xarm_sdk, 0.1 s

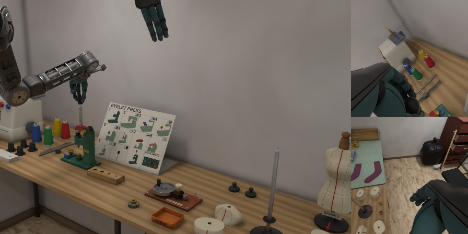R 578 12 726, 25 40 -88, 28 -90 -33, 96, tips 15 -12 123, 21 106 124, 4 106 125, -13 107 122. L 236 723 335, -1 -1 -100, 65 -76 0, 25, tips 15 -24 124, 24 -64 125, 7 -65 125, -10 -42 56. Base. Camera 543 -1082 784, 8 96 -28, 100 -8 3
right.set_servo_cartesian([577.9, 12.4, 725.8, -159.4, -19.8, 9.9])
right.set_gripper_position(850)
right.move_thumb(14.9, -12.0, 123.1)
right.move_index(21.1, 105.7, 124.2)
right.move_middle(3.9, 106.3, 125.3)
right.move_ring(-12.5, 106.7, 121.6)
left.set_servo_cartesian([236.4, 723.4, 334.5, 179.8, 0.8, 40.2])
left.set_gripper_position(223)
left.move_thumb(15.0, -24.3, 124.0)
left.move_index(24.3, -63.6, 125.5)
left.move_middle(6.7, -65.4, 124.9)
left.move_ring(-9.8, -42.5, 56.0)
base.move(0.0, 0.0, 0.0)

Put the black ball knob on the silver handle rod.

right.set_servo_cartesian([577.8, 12.3, 725.6, -159.4, -19.8, 9.9])
left.set_servo_cartesian([237.3, 722.1, 328.9, 180.6, 1.5, 40.2])
left.set_gripper_position(93)
left.move_thumb(16.1, -36.3, 121.3)
left.move_index(23.1, -57.0, 123.6)
left.move_middle(6.5, -61.3, 123.4)
left.move_ring(-9.8, -42.1, 56.7)
